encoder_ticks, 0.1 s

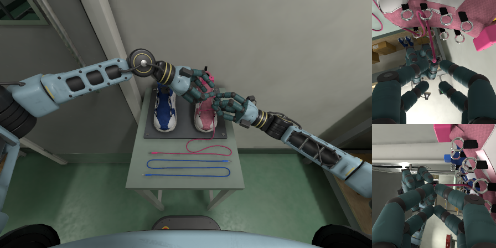R joints 26 55 -51 96 0 45 -125, 505 -107 972, 33 92 21, 6 20 -98, 0, tips 19 -7 131, 19 9 131, -19 6 131, -19 -7 131. L joints 81 35 -85 96 -67 39 33, 518 -68 1006, 10 -84 -54, 96 -7 27, 14, tips 19 15 131, 19 -15 131, -19 -16 131, -19 15 131. Torso joints 681. Base. Head 0 55. Camera 142 -1 1371, 56 0 -83, 0 -100 0
2345,2678,1462,3143,2052,2564,622,0,19,-7,131,19,9,131,-19,6,131,-19,-7,131,2965,2443,1079,3139,1281,2490,2428,14,19,15,131,19,-15,131,-19,-16,131,-19,15,131,681,0,0,2048,2049,2673

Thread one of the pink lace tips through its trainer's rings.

2342,2648,1469,3109,2051,2604,599,0,19,-3,129,19,2,129,-19,1,129,-19,-2,129,2955,2428,1087,3127,1290,2483,2417,14,19,15,131,19,-14,131,-19,-16,131,-19,16,131,682,0,0,2048,2049,2673
